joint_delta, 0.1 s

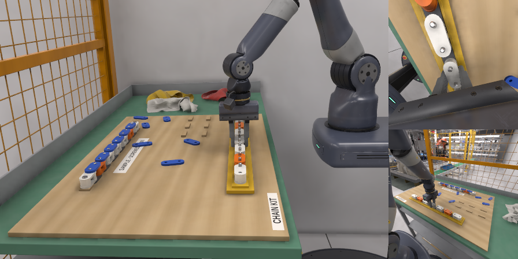R joints -23 34 104 0 42 -67, 413 148 44, 0 -1 -100, 100 0 0, 27. Torso joints 505. Base. Camera 398 1256 422, 13 -95 -29, -99 -12 -5

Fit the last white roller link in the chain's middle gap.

R500500501500500500514 B500500500
